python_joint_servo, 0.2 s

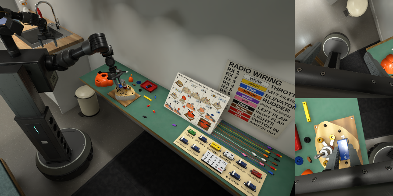R joints 31 129 -70 131 -65 -5 58, 60 -656 136, -28 -25 -93, -68 73 0, 23. L joints 143 -13 -133 90 -30 51 -159, 484 -41 289, 0 0 -100, 0 -100 0, 110. Torso joints 722. Base. Camera -1129 -772 1113, 72 -7 -69, -9 -100 0
right.servo_j([0.543, 2.254, -1.218, 2.281, -1.132, -0.084, 1.011])
right.gripper.move(0.023)
left.servo_j([2.501, -0.226, -2.323, 1.569, -0.527, 0.898, -2.776])
left.gripper.move(0.110)
torso.move(0.722)
base.move(0.000, 0.000, 0.000)

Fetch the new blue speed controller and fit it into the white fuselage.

right.servo_j([0.549, 2.181, -1.292, 2.264, -1.097, -0.166, 1.029])
right.gripper.move(0.017)
left.servo_j([2.501, -0.225, -2.323, 1.570, -0.527, 0.898, -2.776])
